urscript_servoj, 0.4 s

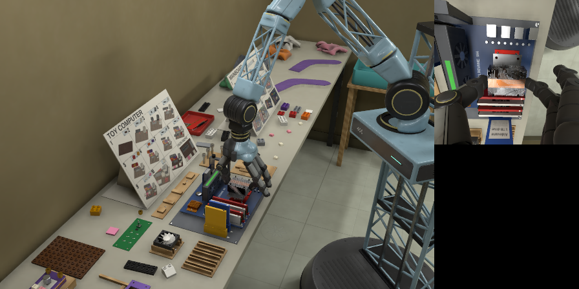R joints 39 42 34 120 -43 33 -113, 597 -99 77, -3 1 -100, -77 64 3, 64, tips 0 -45 175, 30 95 176, 0 42 178, -30 106 172. Torso joints 516. Camera 1098 1171 1015, -27 -82 -50, -95 30 1
servoj([0.6727, 0.7361, 0.5939, 2.0932, -0.7524, 0.5727, -1.9730])
rq_move(148)
set_thumb([0.000, -0.045, 0.175])
set_index([0.030, 0.095, 0.176])
set_middle([0.000, 0.042, 0.178])
set_ring([-0.030, 0.106, 0.172])
set_torso([0.516])

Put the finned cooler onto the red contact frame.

servoj([0.6752, 0.7508, 0.5864, 2.0920, -0.7566, 0.5683, -1.9770])
rq_move(172)
set_thumb([0.000, -0.029, 0.173])
set_middle([0.000, 0.019, 0.173])
set_ring([-0.030, 0.107, 0.171])
